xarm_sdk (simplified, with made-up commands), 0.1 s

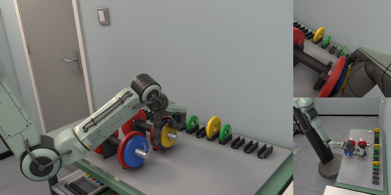R 582 207 90, -2 15 -99, 81 59 8, 72, tips 20 -5 149, 20 118 150, 8 53 87, -13 49 79. Base. Camera 387 -696 554, 13 93 -33, 98 -17 -8
arm.set_servo_cartesian([582.4, 206.6, 90.2, 175.4, -7.7, 126.6])
arm.set_gripper_position(529)
arm.move_thumb(19.9, -5.3, 148.9)
arm.move_index(19.5, 118.0, 150.1)
arm.move_middle(8.2, 53.1, 86.9)
arm.move_ring(-13.4, 48.9, 78.8)
base.move(0.0, 0.0, 0.0)

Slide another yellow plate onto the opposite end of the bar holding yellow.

arm.set_servo_cartesian([584.1, 204.6, 94.1, 175.5, -7.6, 126.6])
arm.set_gripper_position(519)
arm.move_thumb(19.7, -5.3, 148.7)
arm.move_index(19.5, 117.7, 149.9)
arm.move_middle(8.2, 52.1, 90.0)
arm.move_ring(-13.4, 48.8, 79.4)
base.move(0.2, 0.0, 0.0)
